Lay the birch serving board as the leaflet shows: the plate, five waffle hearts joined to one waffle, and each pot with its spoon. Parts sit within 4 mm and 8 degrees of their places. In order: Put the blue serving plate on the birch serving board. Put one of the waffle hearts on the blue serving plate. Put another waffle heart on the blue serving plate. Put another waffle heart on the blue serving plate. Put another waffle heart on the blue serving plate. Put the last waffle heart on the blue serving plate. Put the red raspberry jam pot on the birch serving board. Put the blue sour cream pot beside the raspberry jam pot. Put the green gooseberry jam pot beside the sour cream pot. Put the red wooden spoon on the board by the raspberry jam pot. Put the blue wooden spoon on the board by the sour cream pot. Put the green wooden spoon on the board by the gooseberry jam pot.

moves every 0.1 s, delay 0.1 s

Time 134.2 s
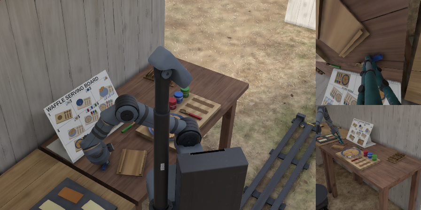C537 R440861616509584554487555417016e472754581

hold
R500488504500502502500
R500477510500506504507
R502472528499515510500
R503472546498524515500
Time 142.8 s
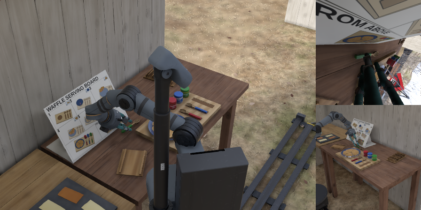C537 R463857678546571553458465584028e471770618

R501508506
R501505504
R500502502
hold
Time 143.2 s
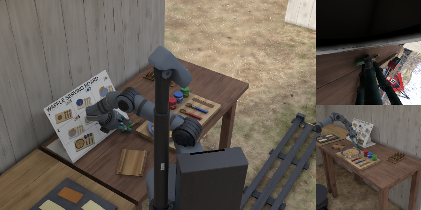C537 R463860680546571553458465584026e471772619

hold
R500500500499500500487
hold
hold
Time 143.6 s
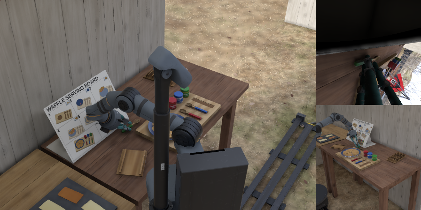C537 R463860680546572553458465584018e471772620

hold
hold
hold
R501487501501501502500
R504474504502505505500
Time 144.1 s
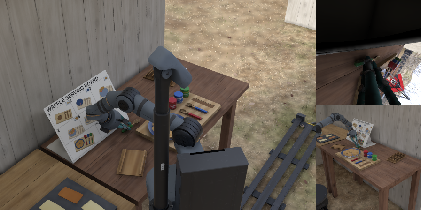C537 R463858681545572553459464584016e472771619

R512462513503516513500
R520456523505527521500
R527455528507534527500
R530458528508537528500
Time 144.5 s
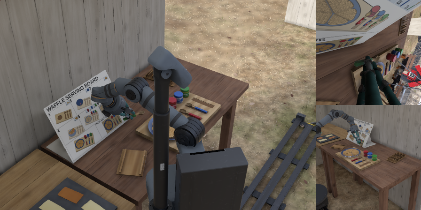C537 R470841689540580544501452588016e485758625

R532464526507539527500e543483519
R533471525506541527500
R535477524505542526500
R537480523505542526500
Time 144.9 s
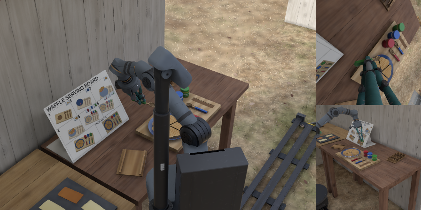C537 R485827699528591530567459561016e503752633

R537483522504543525500
R538485522503543524500
R538488521502543523500
R538490521501543523500
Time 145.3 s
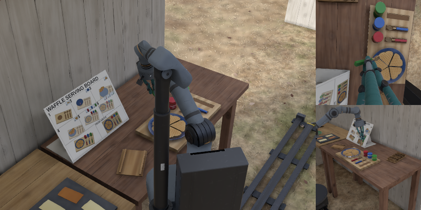C537 R501821708511597522599488503016e520749640

R539492520500543523500
R540495519499544523500e546506510
R541498519497544523500
R542500518496543523500
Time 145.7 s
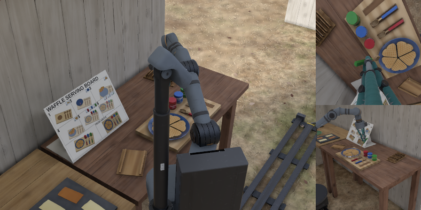C537 R518819716491598520579519441016e539752645

R542503518495543523500
R542505517494543523500
R543508515493543524500
R543512515492543524500
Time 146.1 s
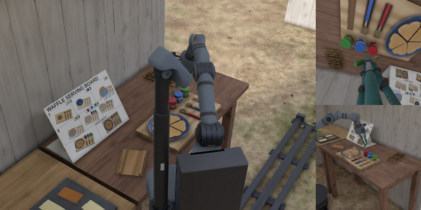C537 R536821723471593523518529406016e558756648

R543516513490542525500
R543520512489540525500
R543527509487540526500
R543535506486539526500e543527497
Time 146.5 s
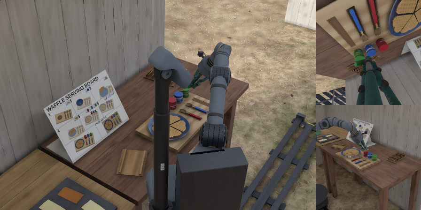C537 R555829728454583531453506412016e576763648

R539542502486535525500e540530497
R534544499487530522500
R524538497489522517500
R515528497492515511500
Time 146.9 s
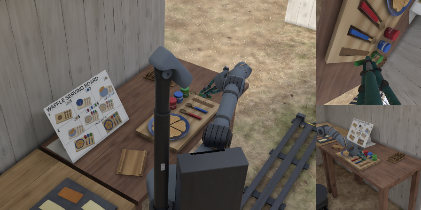C537 R569846728443573539423470443016e590776647

R508515498496508505500
hold
hold
hold
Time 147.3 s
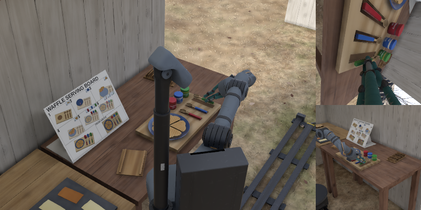C537 R571850728443571541421465450016e592778647

hold
R498506499499499499500
R497512499498499497500
R497513499
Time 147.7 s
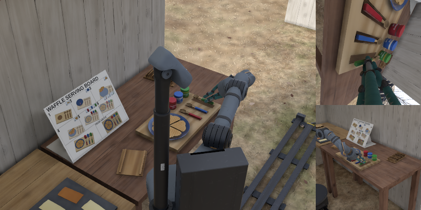C537 R571852728444573539421466449016e591779647

R498509499499500499500
R500504500
R500501500500500500510
R499500500500500500508
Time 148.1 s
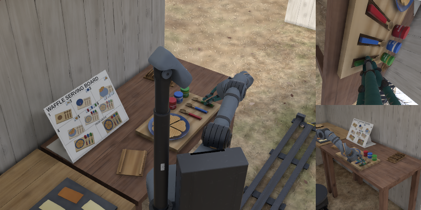C537 R570855727444574538420466450017e590780648

hold
R500500500
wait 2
R501488500
R503474498500500500540
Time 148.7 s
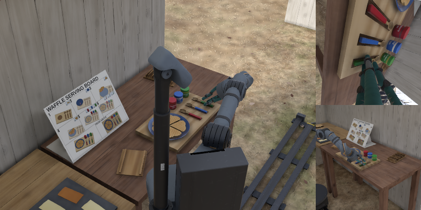C537 R570854727444574538421466450024e590779648

R513461491500500500540
R522454484500500500540
R527452481499500500540
R525456481
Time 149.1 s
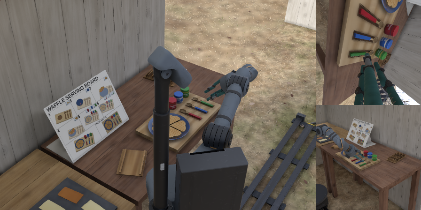C537 R577837723445574539420467450043e594766642

R520466485
R514476490
R507488495
R502496498
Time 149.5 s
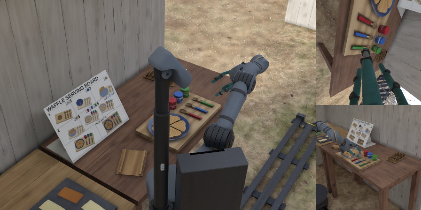C537 R584824718445574538420466450071e597762638

hold
hold
hold
hold
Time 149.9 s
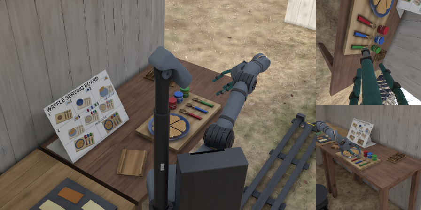C537 R585823717445574538420466450071e597762638

hold
hold
hold
hold
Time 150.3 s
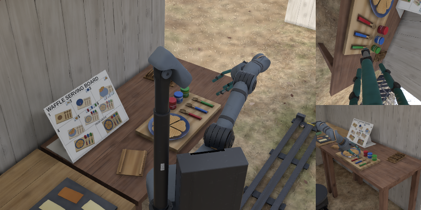C537 R585823717445574538420466450071e597762638

hold
hold
hold
hold
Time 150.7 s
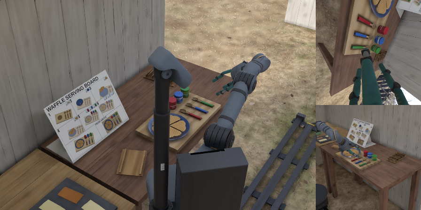C537 R585823717445574538420466450071e597762638

done
